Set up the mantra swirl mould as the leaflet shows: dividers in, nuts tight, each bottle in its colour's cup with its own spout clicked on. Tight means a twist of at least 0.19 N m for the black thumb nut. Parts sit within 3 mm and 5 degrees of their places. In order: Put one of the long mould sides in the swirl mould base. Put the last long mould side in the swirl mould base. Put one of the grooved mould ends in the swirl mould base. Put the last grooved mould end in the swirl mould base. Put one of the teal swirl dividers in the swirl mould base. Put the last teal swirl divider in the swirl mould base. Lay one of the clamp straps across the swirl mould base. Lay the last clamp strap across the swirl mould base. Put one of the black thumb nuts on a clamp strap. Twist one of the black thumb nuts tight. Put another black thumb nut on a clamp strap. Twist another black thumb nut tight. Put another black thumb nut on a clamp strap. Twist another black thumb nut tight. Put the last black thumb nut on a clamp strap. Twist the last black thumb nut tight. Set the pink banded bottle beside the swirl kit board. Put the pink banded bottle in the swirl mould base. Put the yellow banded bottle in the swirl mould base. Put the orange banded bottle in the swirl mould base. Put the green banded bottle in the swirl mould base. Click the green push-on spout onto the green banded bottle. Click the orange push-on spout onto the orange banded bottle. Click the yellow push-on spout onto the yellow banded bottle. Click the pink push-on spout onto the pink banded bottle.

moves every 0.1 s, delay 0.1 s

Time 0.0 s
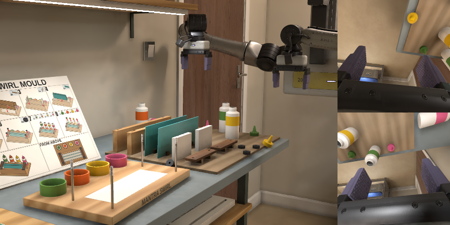C509 R527527705500600500416500554094e525494786 L608539646500600500416500554094e681506612

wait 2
R500501500
R501504500499501499500
R501506501498501497500
R502508501498502497500e498512504
R502509501497503497500
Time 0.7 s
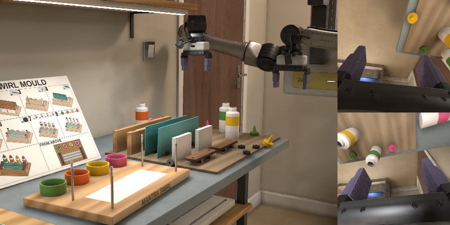C509 R528528705502600499416502554094e525495787 L608539646500600500416500554094e681506612

R502512502496503496500
R501513504496504495500e500516510
R501514505496505494500e500520511
R502514506495506494500e502518514
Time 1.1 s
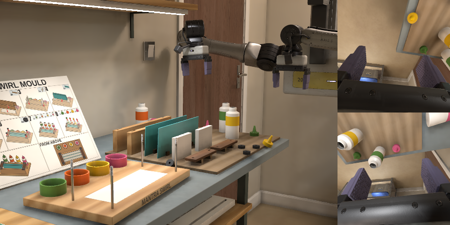C509 R528533706508599493419510558094e525501790 L608539646500600500416500554094e681506612

R501514508495507494500e503519516
R500514510495508494500e505518519
R500515512495509494500e506518522
R499514514495510494500e509516524
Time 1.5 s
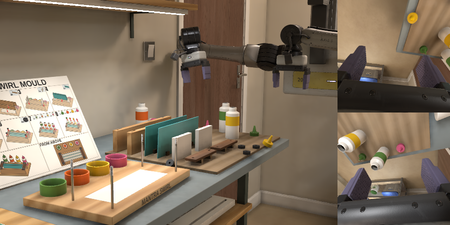C509 R529540709516598485427522565094e526510797 L608539646500600500416500554094e681506612

R498513517496512495500
R497510519496513496500
R496509521496513496500e515507528 Le500500501
R495507523497513497500e517501529 Le500500501
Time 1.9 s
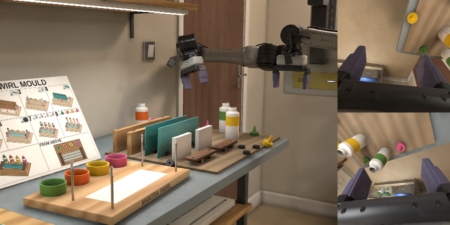C509 R528545717519595475442532575094e531516808 L608539646500600500416500554094e681506612

R495505524498513499500e520497529
R495502525499514500500e521493528 Le500501500
R494499526499514501500e522486526
R495497526500512502500e522482524
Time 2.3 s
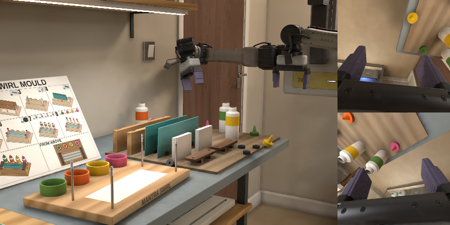C509 R526547727516593467459536584094e539515820 L608539646500600500416500554094e681506612

R497496527502509502500e522478522
R500497527504504502500e521476519
R501497526505500502500e519472513
R502496525506499502500e518471510
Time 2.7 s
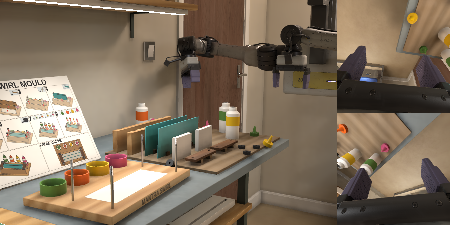C509 R525546739508594468470533590094e549506830 L608539646500600500416500554094e681506612

R503494522506498502500e517469506
R503492518506497502500e516468504
R503491516507497502500e513469499
R503491513507497503500e512468496
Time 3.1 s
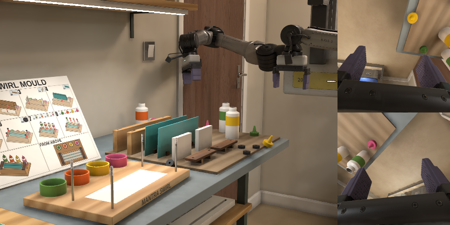C509 R526544748506597476467525591094e556492833 L608539646500600500416500554094e681506612

R503491510507497503500e511468494
R504491508506496502500e510470492
R503492506506496502500e508473491
R503493503506496502500e506476490
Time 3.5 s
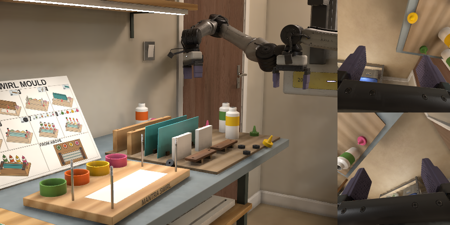C509 R527539753503599488461513591094e561478831 L608539646500600500416500554094e681506612

R503493502505496501500e505479489
R503494501505497501500e504482490
R502495500504497501500e503485491
R502497500503497501500e503488493
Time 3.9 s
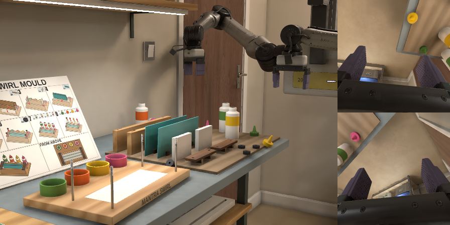C509 R528537754501600495456505590094e564469826 L608539646500600500416500554094e681506612

R502498500502498501500
R501498500e502494496
R500499500501500500500
hold
